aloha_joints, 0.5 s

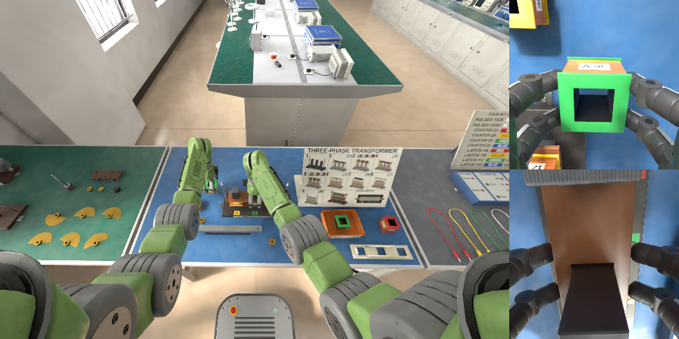R joints -23 13 44 32 145 108 -10, 545 -4 902, 0 0 -100, -100 3 0, 57, tips 18 -37 141, 18 36 137, -18 36 137, -18 -37 138. L joints 1 27 23 40 145 109 -36, 618 208 900, 1 0 -100, 100 -1 1, 45, tips 18 30 146, 18 -31 146, -18 -31 146, -18 30 146. Torso joints 836. Base. Head 0 52. Camera 111 1 1675, 61 0 -79, 0 -100 0
[0.018, 0.466, 0.404, 0.698, 2.534, 1.894, -0.633, 0.36, 0.018, 0.030, 0.146, 0.018, -0.031, 0.146, -0.018, -0.031, 0.146, -0.018, 0.030, 0.146, -0.397, 0.219, 0.773, 0.564, 2.533, 1.892, -0.180, 0.45, 0.018, -0.037, 0.141, 0.018, 0.036, 0.137, -0.018, 0.036, 0.137, -0.018, -0.037, 0.138, 0.836, 0.000, 0.000, 0.000, 0.000, 0.909]

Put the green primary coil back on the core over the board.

[-0.051, 0.433, 0.666, 0.718, 2.313, 2.280, -0.784, 0.24, 0.018, 0.009, 0.140, 0.018, -0.002, 0.136, -0.018, -0.001, 0.136, -0.018, 0.000, 0.136, -0.361, 0.096, 1.021, 0.614, 2.397, 2.145, -0.304, 0.62, 0.018, -0.054, 0.147, 0.018, 0.043, 0.146, -0.018, 0.043, 0.146, -0.018, -0.044, 0.146, 0.836, 0.000, 0.000, 0.000, 0.000, 0.909]
